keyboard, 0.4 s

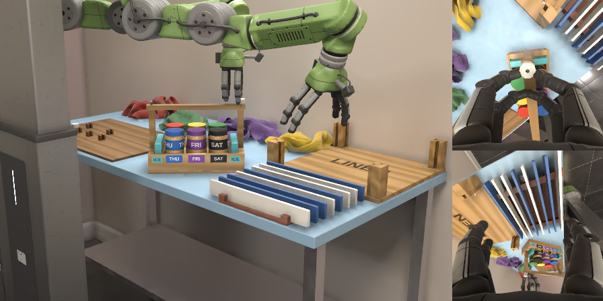R 209 308 1348, -16 94 31, -89 0 -46, 126, tips 18 -74 147, 18 74 147, -18 74 147, -18 -74 147. L 18 324 1708, 0 100 0, -11 0 -99, 16, tips 19 15 145, 18 -16 146, -18 -4 141, -18 5 141. Base. Camera 532, 0 27 96, 100 0 0

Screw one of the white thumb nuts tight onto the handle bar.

R> d1 f1 L> r8 x12 thumb 0 31 17 index 0 -45 29 middle 0 -30 22 ring 0 30 21
